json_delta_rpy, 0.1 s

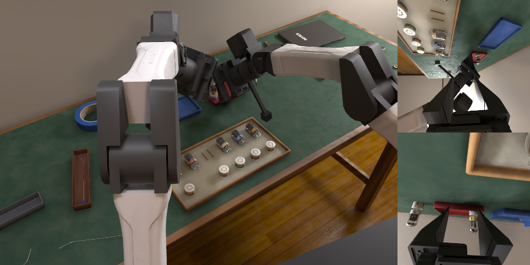R 681 -106 25, 69 14 -71, -20 98 -1, 64. L 566 40 159, 40 -63 -66, 84 54 0, 45. Camera -59 261 686, 67 -24 -70, -36 -93 -3

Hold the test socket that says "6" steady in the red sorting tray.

{"right": {"position": {"x": -13.0, "y": -5.8, "z": 9.1}, "rotation": {"roll": -0.5, "pitch": 2.0, "yaw": 0.0}}}
